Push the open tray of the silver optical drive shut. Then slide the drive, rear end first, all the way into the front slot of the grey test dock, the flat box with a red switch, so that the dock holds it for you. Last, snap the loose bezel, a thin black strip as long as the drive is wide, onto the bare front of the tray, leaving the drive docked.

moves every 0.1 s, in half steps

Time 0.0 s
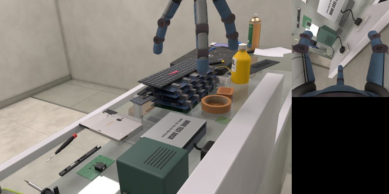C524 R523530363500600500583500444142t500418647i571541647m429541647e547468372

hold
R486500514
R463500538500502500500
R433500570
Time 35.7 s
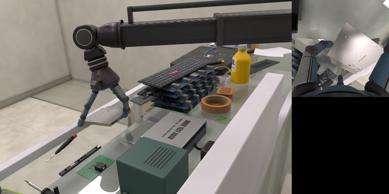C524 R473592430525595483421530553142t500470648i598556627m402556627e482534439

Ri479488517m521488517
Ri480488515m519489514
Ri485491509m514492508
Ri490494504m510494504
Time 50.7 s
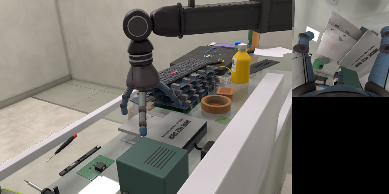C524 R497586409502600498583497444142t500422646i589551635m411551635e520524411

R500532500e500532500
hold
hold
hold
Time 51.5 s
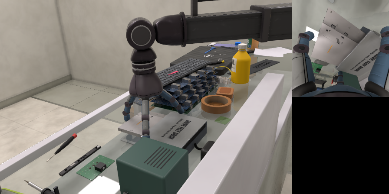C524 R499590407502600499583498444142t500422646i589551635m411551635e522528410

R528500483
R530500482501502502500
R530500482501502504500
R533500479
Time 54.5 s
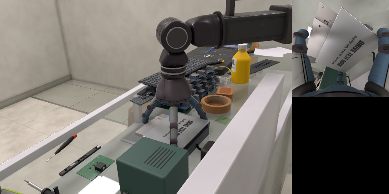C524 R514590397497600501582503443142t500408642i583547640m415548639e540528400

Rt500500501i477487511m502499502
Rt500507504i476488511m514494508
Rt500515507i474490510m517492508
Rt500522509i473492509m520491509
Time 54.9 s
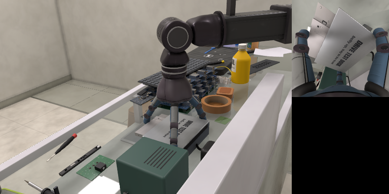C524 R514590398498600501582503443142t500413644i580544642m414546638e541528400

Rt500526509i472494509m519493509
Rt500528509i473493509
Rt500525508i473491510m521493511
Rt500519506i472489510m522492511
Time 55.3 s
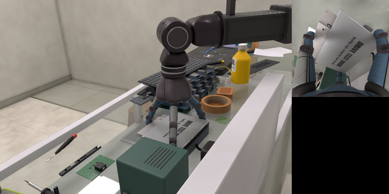C524 R514589398497600502582504443142t500424650i579546642m413547637e540528400

Rt500515504m523492511
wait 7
Rt500508503i485494507m512496507
Rt500501500i499499501m501500501
Rt500499500i501500500m499500500
Rt500499499i500501499m499501499
R499500498500500500500t500499499i500501499m499501498
Rt500498499i500501499m498501498
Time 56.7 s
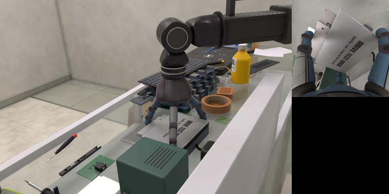C524 R514590398497600502582503443142t500420648i583547639m412548636e540528400

Rt500487492i504504495m497503495
Rt500483489i510507491m494506494
Rt500476483i515509488m493507493
Rt500483486i510505492
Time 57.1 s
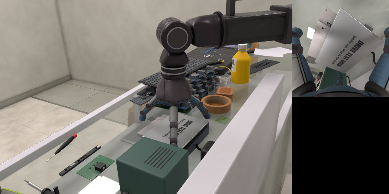C524 R514590398497600502582504443142t500398634i595555629m405554629e540528400

R500492500t500489490i504502497m498502498e500492500
R500478500e500478500
R500460500e500462500
R500446500e500448500
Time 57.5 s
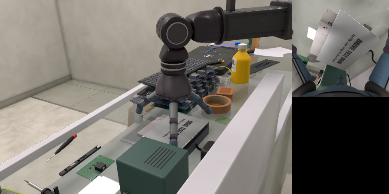C524 R514586398497600502582504443142t500391627i596556628m404555628e541526400

R500446500e500446500
R500458500e500458500
R500476500
hold
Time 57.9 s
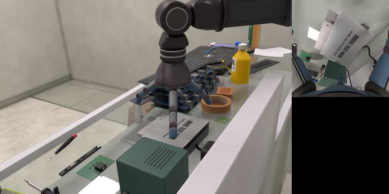C524 R514580398497600502582504443142t500391627i596556628m404555628e540518400

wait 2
Rm501500500
Rt500503503i497498503m503498503
Rt500511509i490494509m510494509
Rt500518514i481489515m518490514
Rt500520515i479488515m520489515
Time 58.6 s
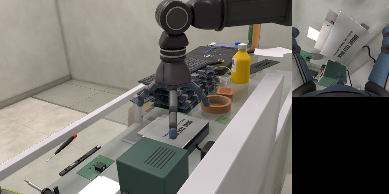C524 R514580398497600502582504443142t500401636i587550636m413550636e540518400

Rt500517510i484491510m516491510
hold
Rt500504502
Rt500502501
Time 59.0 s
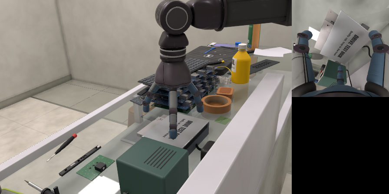C524 R514580398497600502582504443142t500418646i572542646m428541646e540518400

R496500500t500502501i497498501m503498501
R475500501t500508500i492495500m508495500
R444500500t500512500i489494500m511494500
R407500497499500498500t500511500i490494500m510494500
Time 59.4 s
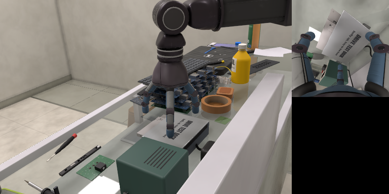C524 R511580398497600502582504443131t500426647i564537647m436537647e538518400

R379500492t500508500i490494500m510494500
R362500486t500506500i490494500m510494500
R357500477499500498500t500505500i490494500m510494500
R358500468t500505500i490494500m510494500
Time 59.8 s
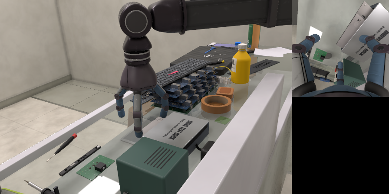C524 R491580396498600502582503443106t500436647i552530647m449530647e517518398

R358500459497500499500t500507500i490494500m510494500
R359500451497500499500t500508500i490494500m510494500
R364500445t500509500i490494496m510494496
R383500444499500498500t500509500i490494492m510494492
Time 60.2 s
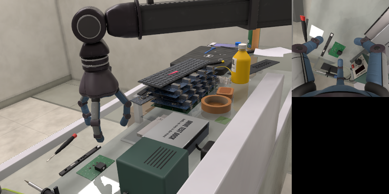C524 R468580389499600500582501443081t500445647i540523646m461523646e494518392

R407500452t500509499i490494488m511494488
R442500466t500509499i489494490m511494490
Rt500511494i490494494m510494494
Rt500512490i491495497m509495497
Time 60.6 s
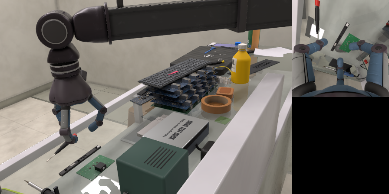C524 R456580382500600501582500443052t500457645i526515634m474515634e481518386

R497500499t500512488m506497499
Rt500511491
Rt500508496
Rt500506499
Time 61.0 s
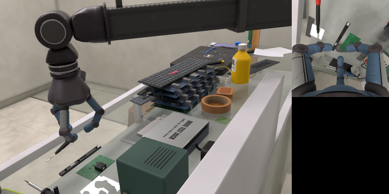C524 R456580382500600500582500443034t500472633i521512633m480512633e481518386

R500506500t500505500e499506503
R500522500t500497501i494497497m505497497e499522503
R500542500t500502500i499500500m500499500e499540503
R500558500m499500501e499554503
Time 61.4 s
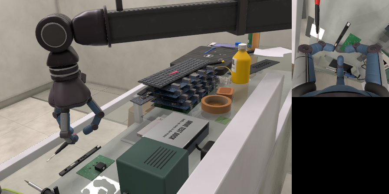C524 R456582382500600500582500443029t500473633i517510631m482510631e481521386

R500564500m498501501e501560502
R500558500e501558502
R500542500i501500500e501542502
hold
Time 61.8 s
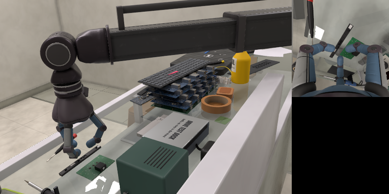C524 R456591382500600500582500443029t500477633i519511632m480511632e481530386

hold
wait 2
R500504500
R500518500e500518500
R500534500e501534502
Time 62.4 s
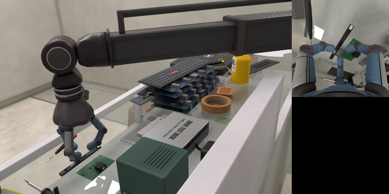C524 R456593382500600500582500443030t500477633i520511632m480511632e481531386

R500544500e501544502
R500540500e501540502
hold
hold
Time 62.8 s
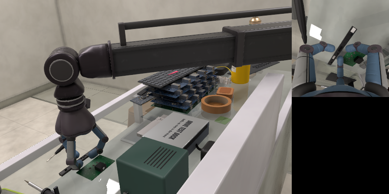C524 R456599382500600500582500443030t500477633i520511632m480511632e481538386

hold
hold
Rt500504500i497498500m503498500
Rt500505500i496498500m504498500
Rt500505500i496498500m504498500
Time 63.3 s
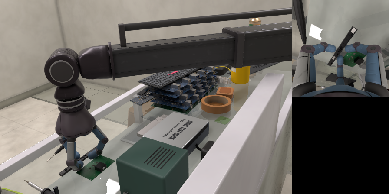C524 R456599382500600500582500443024t500480633i518510632m482510632e481538386

Rt500504500i496498500m504498500
Rt500504500i496498500m504498500
Rt500504500i496498500m504498500
Rt500499500i496497500m504497500
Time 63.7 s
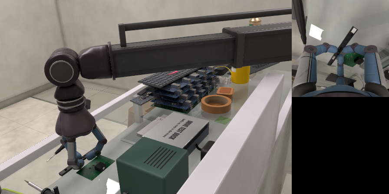C524 R456599382500600500582501443016t500484633i514508633m486508633e481538386

Ri496497500m505497500
Ri495497499
R500500500i495497499m505497499
Ri495497499m505497499
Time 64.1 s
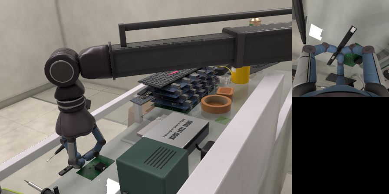C524 R456599382500600500582500443012t500481633i510506633m490506633e481538386

Rm505497499
R500500500i495497499m505496499
Rt500502499i497498499m502498499
Rt500504498i497498497m503497497
Rt500506497i496497496m504497496
hold
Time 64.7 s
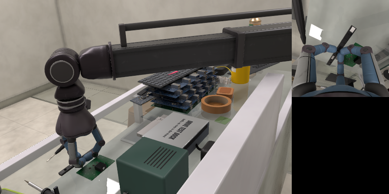C524 R456599382500600500582501443007t500482633i507505633m493505633e481538386

hold
R500498500t500504498
R500486500e499486503
R500470500e499468503
R500450500e499454503
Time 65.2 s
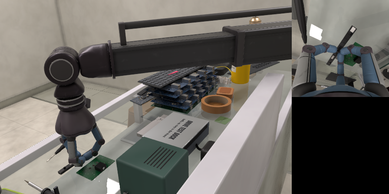C524 R456598382500600500582501443007t500482633i507505633m493505633e481536386

R500436500e498444501
R500430500e498440501
R500434500e498438501
R500448500e498448501
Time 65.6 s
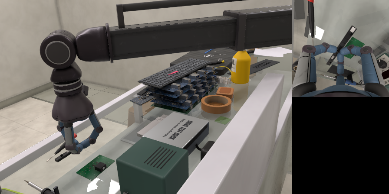C524 R456588382500600500582500443007t500482633i507505633m493505633e481527386

R500466500
hold
hold
hold
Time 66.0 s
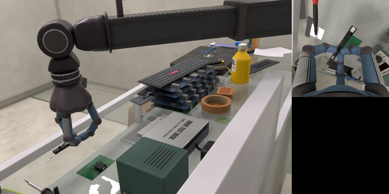C524 R456584382500600500582501443007t500482633i507505633m493505633e481523386

R522500507500514500500
R549500516500532500500
R581500527499552498500
R603500536499568498500
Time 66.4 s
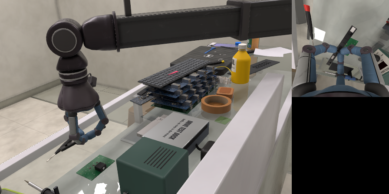C524 R462584384500600500574500433007t500482633i507505633m493505633e487523388

R614500540499576498500
R619500543500580500500
R621500542500580500500
R621500542500582500500
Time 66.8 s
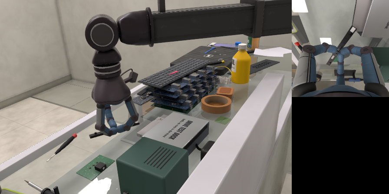C524 R480584391500600500540500408007t500482633i507505633m493505633e505523394

R621500542500582500500
R620500545499582498500
R620500546499582498500
R620500546499580498500
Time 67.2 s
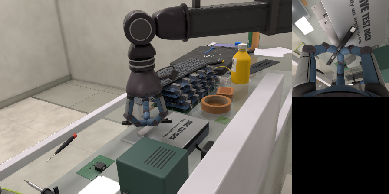C524 R499584398500600499496499400007t500482633i507505633m493505633e524523401

R620500546502580499500
R618500545502578499500
R601500541502570499500
R580500532500556500500
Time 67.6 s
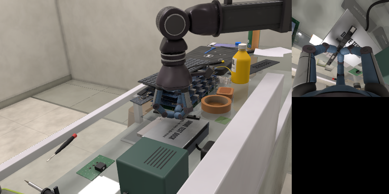C524 R518584405500600500454500411007t500482633i507505633m493505633e543523408

R550500520500534500500
R524500508499518498500
hold
hold
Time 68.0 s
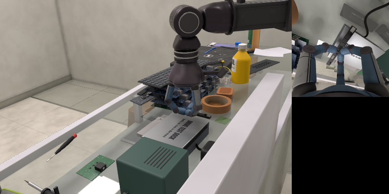C524 R524584407501600500441500419007t500482633i507505633m493505633e549523410

R500500500500500500500
hold
R500504500
R500514500e502514499
R500524500e502524499
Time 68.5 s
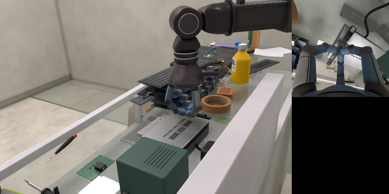C524 R524585408501600500441500419007t500482633i507505633m493505633e549523410

R500526500e502526499
hold
hold
hold
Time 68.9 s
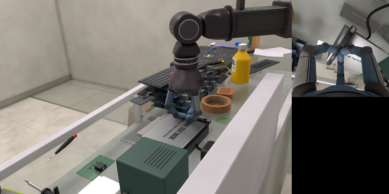C524 R524588408500600500441500419007t500482633i507505633m493505633e549526410

hold
Ri497497497
Rt500501499i503500499m498500499
Rt500496500i510505500m490505500
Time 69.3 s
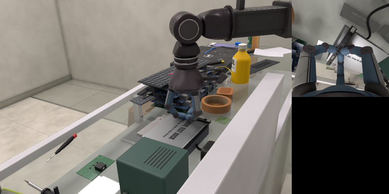C524 R524588408501600500441500419009t500481633i508506632m492506632e549526410

Rt500494500i513507500m487507500
Ri513506501m487506501
Ri507503500m493503500
Ri503501500
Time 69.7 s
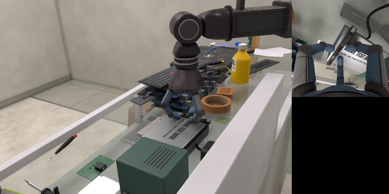C524 R524588408501600500441500419032t500476633i521512632m479512632e549526410

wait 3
R500496500
R500486500e502488499
R500476500e502476499
R500470500e502470499
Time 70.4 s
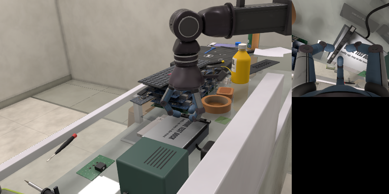C524 R524586408501600500441500419032t500476633i521512632m479512632e549525410

R500476500e502476499
hold
hold
hold
Ri494497502m506497502
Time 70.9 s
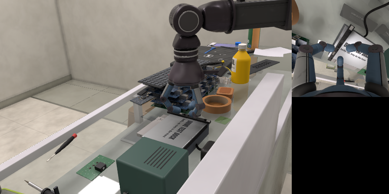C524 R524583408501600500441500419032t500476633i521512632m479512632e549522410

Ri507504506m493504506
Ri518511507m482511507
Ri520512506m480512506
Ri520512504m480512504
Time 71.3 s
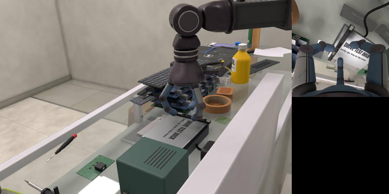C524 R524583408501600500441500419052t500476633i534520640m466519640e549522410

Ri515508503m485509503
Ri512507503m488507503
Ri509505502m491505502
Ri508505502m492505502
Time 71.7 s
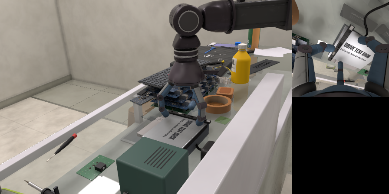C524 R524583408501600500441500419077t500476633i550529644m450529644e549522410

Ri508505501m492505501
Ri508504501m492504501
Ri508504501m492504501
Ri507504501m492504501
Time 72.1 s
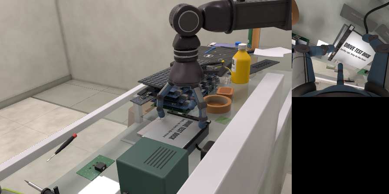C524 R524583408501600500441500419092t500476633i560534645m440535645e549522410

Ri507504500m492504500
Rt500502505i508505499m492505499
Rt500512505i508505498m492505498
Rt500515502i508505498m492505498
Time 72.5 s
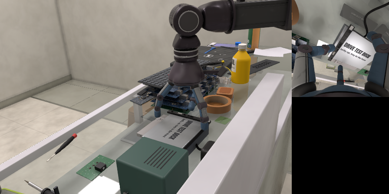C524 R524583408501600500441500419105t500479637i570540645m430540645e549522410

Rt500521494i507504498m492505498
Rt500523487i507504498m493504497
Rt500522484i506503498
Rt500520484
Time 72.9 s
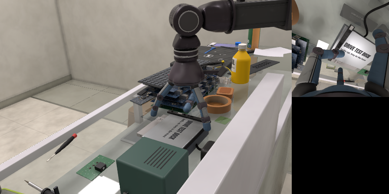C524 R524583408501600500441500419110t500507626i579545642m421545642e549522410

Rt500517484
Rt500516484
hold
hold
